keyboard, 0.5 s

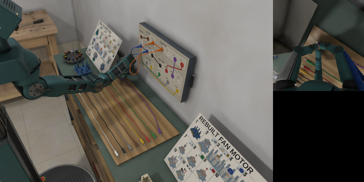R -90 876 1230, -11 96 26, 50 28 -82, 9, tips 0 -10 152, 12 7 153, -12 7 153. Base. Camera 1766, 1 63 77, 100 -2 0

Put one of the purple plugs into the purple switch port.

> d6 f12 w3 i2 q1 j1
